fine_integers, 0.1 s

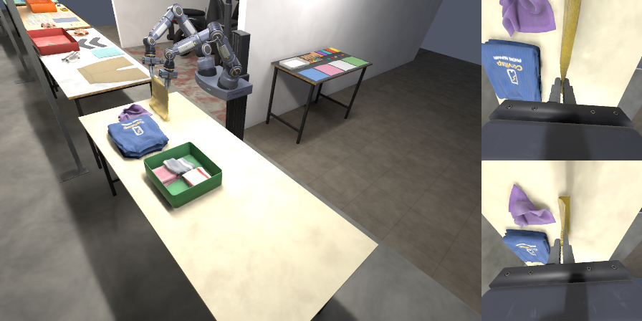R 551 -114 245, 20 34 -92, -98 0 -21, 4. L 552 112 240, 21 0 -98, -98 0 -21, 4. Base. Camera 1264 1683 1045, -52 -56 -64, -77 63 8
55092,-11391,24514,-19776,19073,1325,416,55202,11197,23987,-21074,21151,-2244,442,0,0,0

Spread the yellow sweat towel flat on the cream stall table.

52722,-11426,22796,-19727,19038,1274,634,52839,11167,22386,-21019,21111,-2319,0,-3,-6,0
